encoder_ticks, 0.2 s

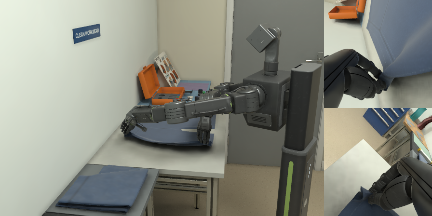R joints 73 -7 -87 102 79 -58 -11, 253 233 60, 1 6 -100, -44 90 5, 0, tips 12 31 105, 18 41 105, 4 41 105, -11 38 103, -23 40 92. L joints 84 51 -101 68 120 -24 -77, 688 318 35, 53 16 -83, -44 89 -10, 0, tips 15 -40 103, 18 -49 105, 3 -38 105, -11 -38 103, -24 -40 92. Torso joints 649. Base. Camera -469 1531 706, 57 -76 -31, -80 -60 -2
2876,1972,1055,3205,2944,1384,1922,0,12,31,105,18,41,105,4,41,105,-11,38,103,-23,40,92,3000,2632,904,2820,3414,1770,1167,0,15,-40,103,18,-49,105,3,-38,105,-11,-38,103,-24,-40,92,649,0,0,2048

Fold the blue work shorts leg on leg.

2924,1991,1063,3237,2972,1403,1940,0,18,70,82,15,20,93,4,31,99,-10,38,103,-23,40,92,3022,2632,893,2826,3402,1757,1192,0,18,-70,83,16,-28,95,5,-28,99,-10,-38,103,-23,-41,92,650,0,0,2048
